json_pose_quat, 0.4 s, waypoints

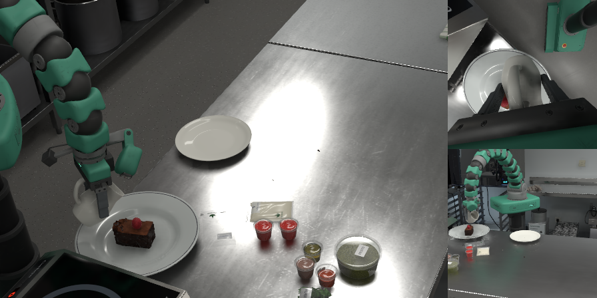R 289 -507 103, -9 -2 -100, -19 98 0, 75. Camera 286 -1801 1140, 18 78 -60, 95 -29 -9
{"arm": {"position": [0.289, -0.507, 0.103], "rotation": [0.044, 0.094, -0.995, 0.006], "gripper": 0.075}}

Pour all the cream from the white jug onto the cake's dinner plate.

{"arm": {"position": [0.291, -0.508, 0.097], "rotation": [0.118, 0.096, -0.988, 0.011], "gripper": 0.064}}
